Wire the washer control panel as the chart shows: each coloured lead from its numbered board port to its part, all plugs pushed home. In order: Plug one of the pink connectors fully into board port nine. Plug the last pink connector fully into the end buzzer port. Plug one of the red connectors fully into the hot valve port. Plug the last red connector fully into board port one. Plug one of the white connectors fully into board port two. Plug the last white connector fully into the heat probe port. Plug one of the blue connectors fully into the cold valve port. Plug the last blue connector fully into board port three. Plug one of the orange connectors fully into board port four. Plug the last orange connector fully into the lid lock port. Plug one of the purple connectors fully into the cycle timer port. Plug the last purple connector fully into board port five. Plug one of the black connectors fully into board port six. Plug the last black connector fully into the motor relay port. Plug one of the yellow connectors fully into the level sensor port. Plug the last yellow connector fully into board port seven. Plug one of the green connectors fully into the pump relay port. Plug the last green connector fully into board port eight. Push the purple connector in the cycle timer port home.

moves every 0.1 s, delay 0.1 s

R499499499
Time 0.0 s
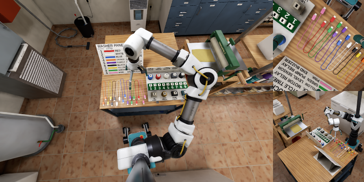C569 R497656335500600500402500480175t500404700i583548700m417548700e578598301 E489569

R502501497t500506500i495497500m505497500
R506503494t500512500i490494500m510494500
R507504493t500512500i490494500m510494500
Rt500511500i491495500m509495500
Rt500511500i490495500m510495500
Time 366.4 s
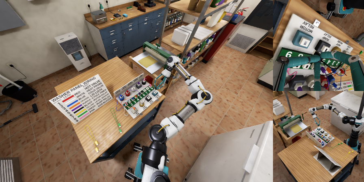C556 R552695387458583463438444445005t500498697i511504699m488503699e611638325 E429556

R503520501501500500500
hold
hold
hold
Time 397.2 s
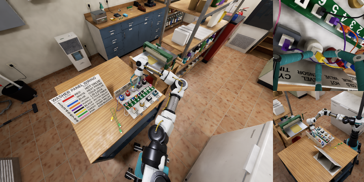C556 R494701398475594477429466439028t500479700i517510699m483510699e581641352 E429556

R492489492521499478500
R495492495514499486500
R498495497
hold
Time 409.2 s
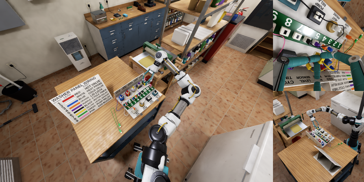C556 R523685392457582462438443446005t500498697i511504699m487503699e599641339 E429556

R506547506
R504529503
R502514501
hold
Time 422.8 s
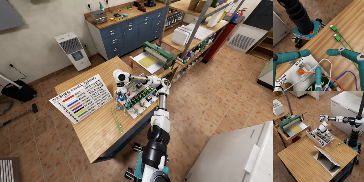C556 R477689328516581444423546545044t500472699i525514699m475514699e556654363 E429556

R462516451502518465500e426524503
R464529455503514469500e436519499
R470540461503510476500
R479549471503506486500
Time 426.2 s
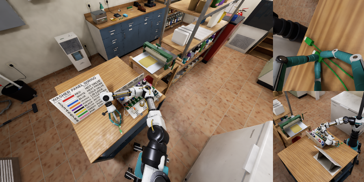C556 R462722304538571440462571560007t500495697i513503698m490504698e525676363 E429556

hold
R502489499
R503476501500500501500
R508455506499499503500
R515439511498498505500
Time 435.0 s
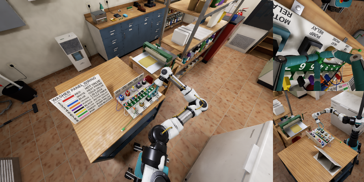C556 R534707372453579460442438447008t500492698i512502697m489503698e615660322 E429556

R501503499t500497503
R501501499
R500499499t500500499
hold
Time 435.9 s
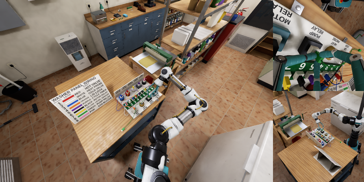C556 R534707372453579460442438447010t500488700i512501697m489501698e615659322 E429556

Rt500487499i512507498m488507498
Rt500496500i506505500m494505500
Rt500501501i497502503m502502502
Ri494501504m505501503
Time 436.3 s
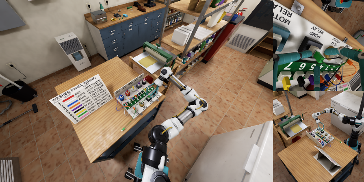C556 R534707372454579460442439447037t500476699i524509695m477509696e615659322 E429556

Rt500503500
Rt500501500i496499501
hold
hold
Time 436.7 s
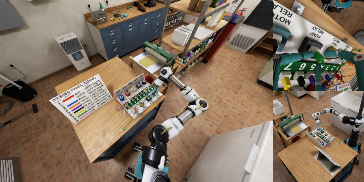C556 R534707371454579460441439447028t500480699i518510699m482510699e615659322 E429556

hold
R501495499502500497500m501500500
R500490498506500493500
R498486497511500488500
R497485496515500483500
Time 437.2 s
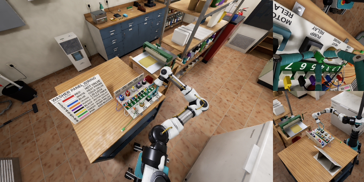C556 R534706371457582462439443445027t500480699i518509699m483510699e615658321 E429556

R494485494520500476500e498476503
R492486492525500471500e494471507
R491489491525500471500e492472510
R492491492522500475500e491475511
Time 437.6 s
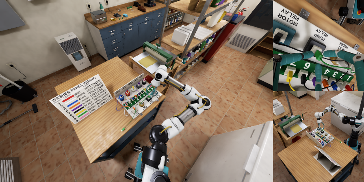C556 R534703371481597482428474436027t500480699i518509699m483510699e615651321 E429556

R495494495515500484500
hold
hold
hold
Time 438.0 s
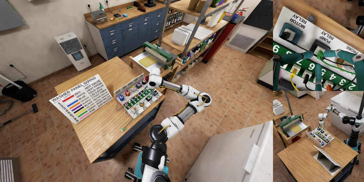C556 R534701371499600499425498433027t500480699i518509699m483510699e613644324 E429556

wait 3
R501499498
hold
hold
Ri496499501m504498501
hold
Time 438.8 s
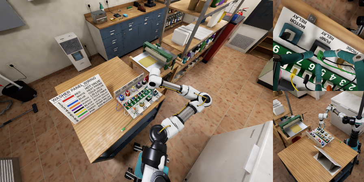C556 R534701371499600499425498433027t500480699i518509699m483510699e613644324 E429556

Ri496498501m504498501
Ri495497500m505497500
Ri494496499m506497499
Ri495497499m505497499
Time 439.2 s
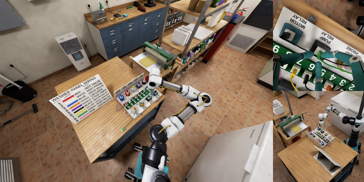C556 R534701371499600499425498433018t500480699i512507700m489507700e613644324 E429556

hold
Rm501499500
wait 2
R501500498
R502502497
R502504497
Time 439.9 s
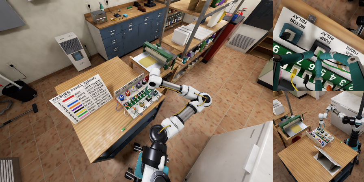C556 R534701371499600499425498433013t500480699i508505699m492504699e613644324 E429556

R501505498
R501507499
R500509500
R500513501i500501502m499502502
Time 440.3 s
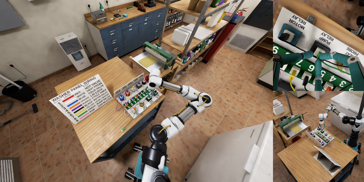C556 R534703371499600499425498433011t500480699i507504699m493503698e613644324 E429556

R500516501i498501502m500503502
R500514501i498501501m500504502
Ri498502502
R500508500m499505502
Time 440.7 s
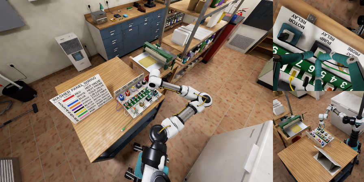C556 R534704373498600500425498433009t500480699i505503698m494503698e613644325 E429556

R500502499
R500501499
Ri504502502m498502502
Ri507502503m497501502
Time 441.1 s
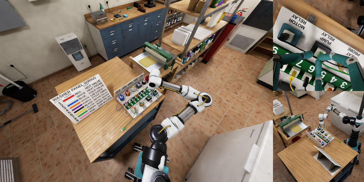C556 R534704373498600499425498433009t500480699i504504698m494504698e613644325 E429556

Ri510502503
Ri510502503m496501502
Rm495501502
Rm494502503
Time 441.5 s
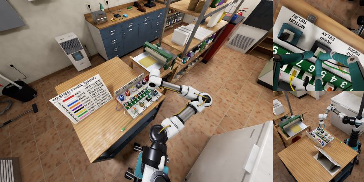C556 R534704372498600499425498433011t500480699i507503699m494504699e613644324 E429556

R500497498i511508501m487508501e499503502
R501487498t500494500i518512500m479512500e498502503
R493475494500501500500t500492500i521514499m476514499e494497508
R480462487499502501500t500493500i509506500m490506500e489481511
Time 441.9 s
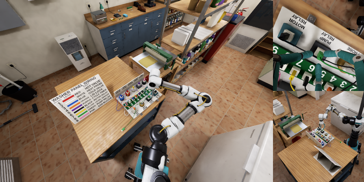C556 R534702371499600499425498433036t500476700i521512699m479512699e613644324 E429556

R464457476498504501500i501500500m500500501e482471518
R449458467497507502500i496498501e475463522
R440464458496512503500i497498500m503498500e470471527
R436472450494518504500
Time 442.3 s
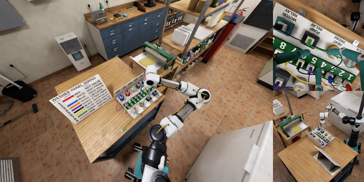C556 R523690364497600498422496437045t500472700i525515699m474515700e608637328 E429556

R436482445491526504500
R438491441488533504500
R440498438486538503500
R441502437484541502500
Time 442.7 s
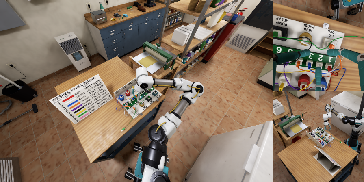C556 R502684347492599490408489462044t500472700i525514699m475514700e598631338 E429556

R442503436482542500500e461505531
R442504436481542498500
R441504436480542495500
R441505436479542493500
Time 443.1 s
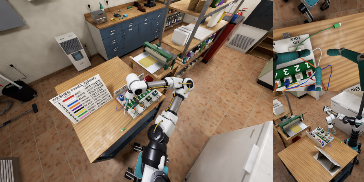C556 R483686326486596478401487508044t500472700i525514699m475514700e585632348 E429556

R440505437478541491500
R441505437478540489500
R441504436477539486500e403580528
R440504436477539484500
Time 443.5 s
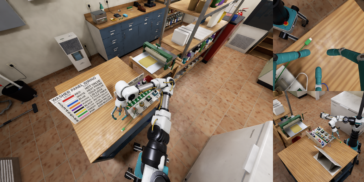C556 R465687306483592464414504551044t500472700i525514699m475514700e562647361 E429556

R439504435478538482500
R440504434478537479500
R440505435478536477500
R440505436478534475500
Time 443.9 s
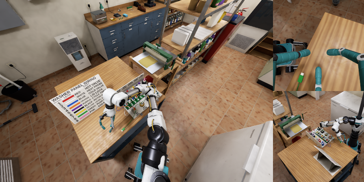C556 R446688285483584449445535576044t500472700i525514699m475514700e530669364 E429556

R442505438479532474500
R445505441481530474500
R451504447483526475500
R459503455486522478500
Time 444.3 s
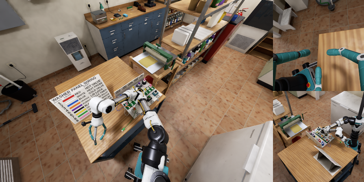C556 R428690265487576436487562577044t500472700i525514699m475514700e506678358 E429556

R471502468490516484500
R484501481494509491500
hold
hold
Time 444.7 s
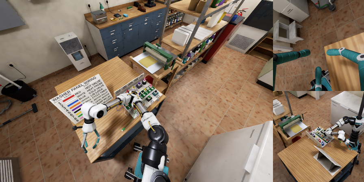C556 R419690255489571431511570570044t500472700i525514699m475514700e494682352 E429556

hold
hold
B499499497
B496499487
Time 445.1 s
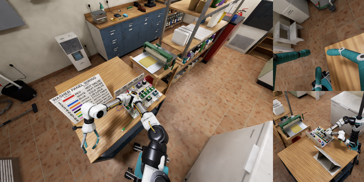C556 R419690255488571430511571570044t500472700i525514699m475514700e493682352 E429556

R501499499 B491498472
B486497457
B482496444
B479496434
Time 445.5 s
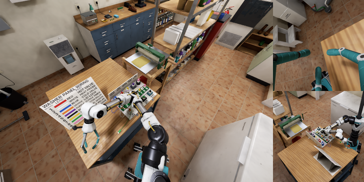C556 R419690255488571430511571570044t500472700i525514699m475514700e490682352 E429556

B476496427
B475495423
B475495423
B476496426
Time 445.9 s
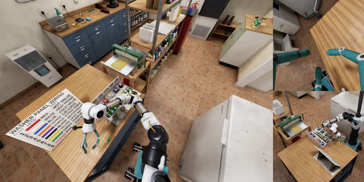C556 R419690255488571430511571570044t500472700i525514699m475514700e488682350 E429556

B477496432
B480497440
B484497452
B489498466
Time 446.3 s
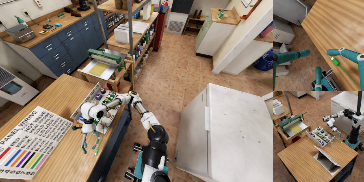C556 R419690254488570430511571570044t500472700i525514699m475514700e489682350 E429556

B495498481
hold
hold
hold
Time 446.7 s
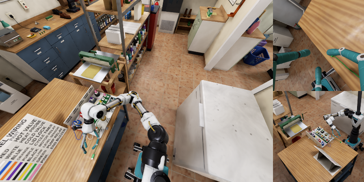C556 R419691254488571430511571570044t500472700i525514699m475514700e493682351 E429556

hold
hold
hold
R500510496
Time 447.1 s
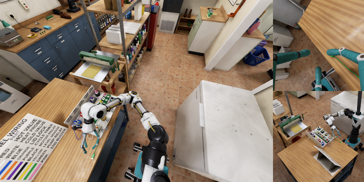C556 R419690255488571430511571570044t500472700i525514699m475514700e493682352 E429556

R500521492
R499535488
R499542486
R499546485
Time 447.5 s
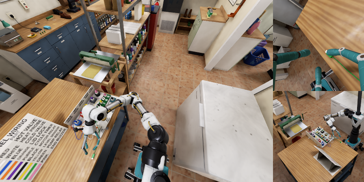C556 R419697253488571430511571570044t500472700i525514699m475514700e494685351 E429556

R499547485
R499542487
R499535488500499500500
R500523492
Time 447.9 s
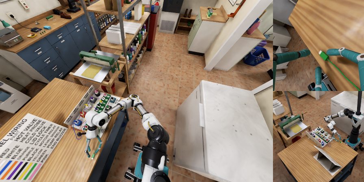C556 R418712249489571430511571570044t500472700i525514699m475514700e496692349 E429556

hold
hold
hold
hold
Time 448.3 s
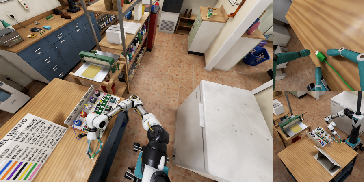C556 R418717247489570430511571570044t500472700i525514699m475514700e497695348 E429556

R501502497501502500500t500503500i498499500m503498500
R501504496501503500500t500505500i496498500m505497500
R502508494500504500500t500505500i496498500
R502510493500504500500t500505500i496498500m505497500
R502511493500504500500t500505500i496498500m505497500
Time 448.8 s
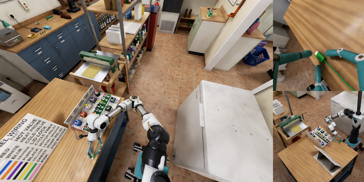C556 R418718246487571431513571570035t500477699i521512699m480512700e497696348 E429556

R501510495t500505500i496498500m505497500
R500508497t500505500i496498500m505497500
Rt500505500i496498500m505497500
Rt500505500i496499501m505498500
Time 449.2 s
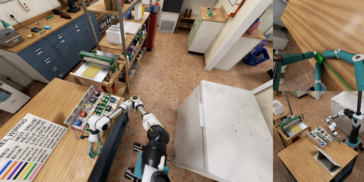C556 R418721245485571431515571569021t500483699i516508699m486507699e498698348 E429556

Rt500505500i496500501m505499500
Rt500505500i501503501m501502500
Rt500505500
Rt500505500i501504500
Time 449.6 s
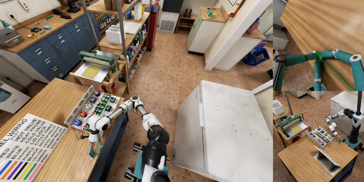C556 R418722245485571431515571569013t500490699i514505699m488505699e499698347 E429556

R501501499t500505500m500502500
Rt500503499i496500499m505499499
Rt500507497i488496497m512495496
Rt500513494i481492493m519491492
Rt500514494i480492493m519491492
hold
Rt500511495m519492492
Rm520492492
